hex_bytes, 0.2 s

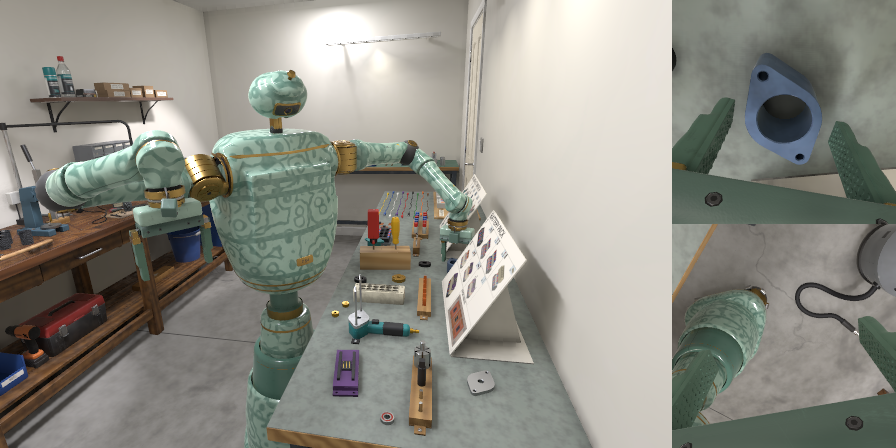R -319 288 709, 0 100 0, -78 0 -63, 110. L 412 562 1328, 0 100 -1, 85 0 -52, 74. Base. Camera 613, -1 29 96, 100 4 0

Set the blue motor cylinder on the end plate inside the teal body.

8008008008008008000008007F08A480080080052C800800800
